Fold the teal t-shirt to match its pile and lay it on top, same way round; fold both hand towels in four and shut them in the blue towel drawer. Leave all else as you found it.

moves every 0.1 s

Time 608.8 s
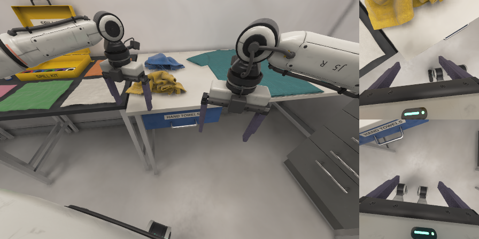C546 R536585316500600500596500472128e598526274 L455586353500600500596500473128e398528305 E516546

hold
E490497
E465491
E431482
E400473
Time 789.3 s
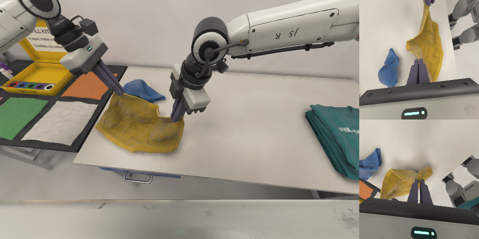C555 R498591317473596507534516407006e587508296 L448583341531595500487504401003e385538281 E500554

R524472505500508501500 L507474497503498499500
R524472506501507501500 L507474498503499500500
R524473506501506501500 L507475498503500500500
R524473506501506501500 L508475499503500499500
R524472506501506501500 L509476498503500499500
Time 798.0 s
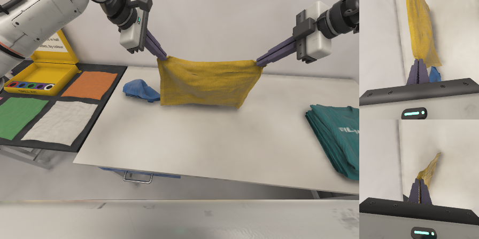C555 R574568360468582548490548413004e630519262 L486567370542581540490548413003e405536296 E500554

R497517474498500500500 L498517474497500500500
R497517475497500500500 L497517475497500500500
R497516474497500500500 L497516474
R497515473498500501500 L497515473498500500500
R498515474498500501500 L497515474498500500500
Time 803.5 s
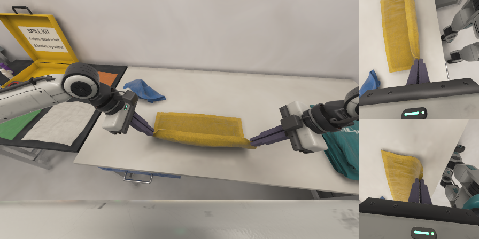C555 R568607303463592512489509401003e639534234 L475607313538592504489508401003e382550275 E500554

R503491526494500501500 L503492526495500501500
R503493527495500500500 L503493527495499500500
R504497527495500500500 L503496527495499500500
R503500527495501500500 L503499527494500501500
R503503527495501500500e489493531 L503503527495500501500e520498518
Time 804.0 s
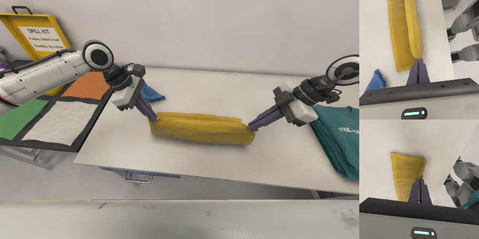C555 R569605317463593502489498401003e635531251 L477605328537593494489498401003e391550285 E500554

R503506527495500500500 L503506527495500501500e521499517
R503508527495500501500 L502509527495500501500e522500516
R503511526495500501500 L502511526495500501500
R503513524496500500500 L502513525496499501500
R503514523496500500500 L503514523496499501500
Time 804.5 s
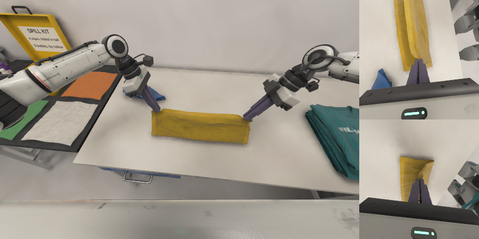C555 R571610331462592493490488401003e628530268 L478610342536592485489488401003e404550294 E500554

R503516522496501500500 L502516521496500501500
R503519521496501500500 L502518521497500501500
R502521519496500500500 L501521520497499501500
R502523517496500500500 L501523518497499501500
R502524516497500500500 L501525516497500500500
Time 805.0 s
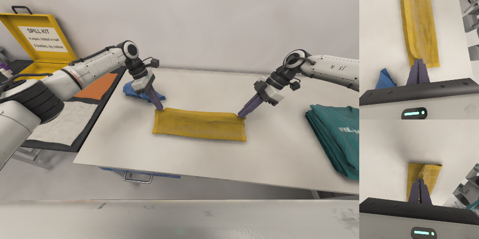C555 R572622342461591486490480403003e617536281 L479621352535591478489480403003e420553300 E500554

R502523513497500500500 L501524514497500501500
R501519509 L501520510497500501500
R501515506499500500500 L500515506
R501513504499500500500 L500513505499499501500
R500513504498500500500 L500513505
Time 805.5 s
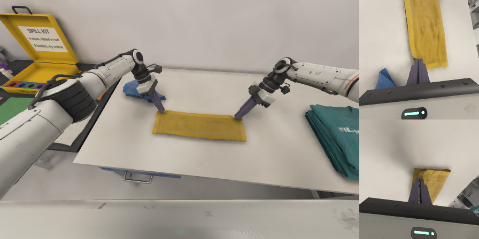C555 R573631346460590482490477403003e609543288 L480631356535590474489476403003e438555302 E500554

R500509503 L500508502e536496501
Le521496501
R500500500 L499503497
hold
hold
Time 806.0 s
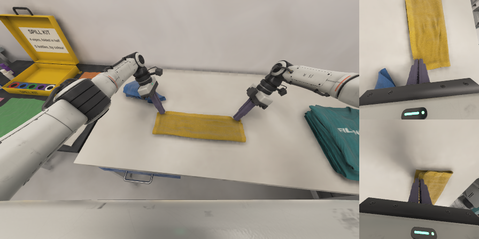C555 R572634346460590482490476403003e607545289 L480634357535590474490476403003e447555302 E500554

L500499500499500500500
Le501500501
hold
hold
hold
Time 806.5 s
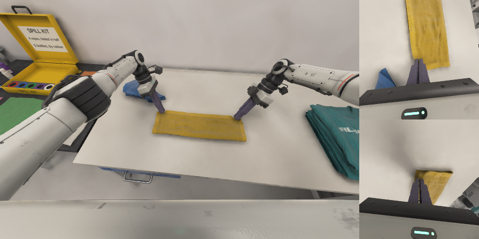C555 R573632346460590482490476403003e607545289 L480632357535590474490476404003e448553302 E500554

hold
R500500500500500500517 L500501500500500500517
hold
R500500500 L500500499
hold
hold
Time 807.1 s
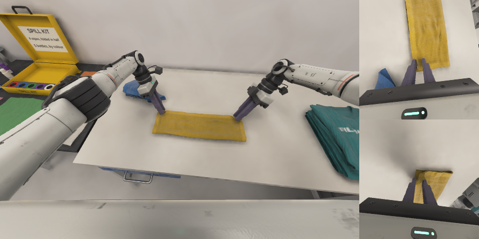C555 R573632346460590482490476403020e607545289 L480632357535590474490476404020e447554302 E500554

hold
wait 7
R500500501
hold
hold
hold
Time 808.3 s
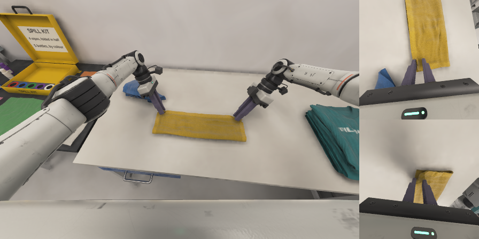C555 R572632347460590482490476403020e607545289 L480632357535590474490476404020e447554302 E500554

R504500504503500500500 L498500506503500499500e486505499
R507499508506500499500 L495499511506500499500
R507497509507500499500 L494497510508500499500
R506495507507500499500 L496495507507500499500
R505490503506500499500 L496491504506500499500
